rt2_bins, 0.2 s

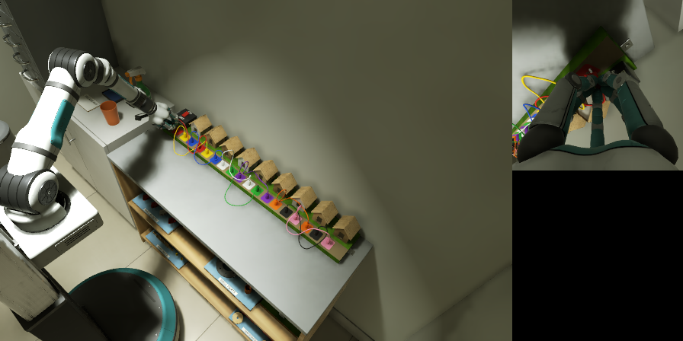R 706 266 74, 53 -9 -84, 83 -15 54, 10, tips 0 -13 147, 13 -4 147, 8 10 147, -8 11 147, -13 -4 147. Base. Camera 15 -776 1203, 51 39 -77, 66 -75 6

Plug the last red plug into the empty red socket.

0 134 119 126 125 128 128 255 128 128 128 128 128 128 128 128 128 128 128 128 128 128 128 128 128 128
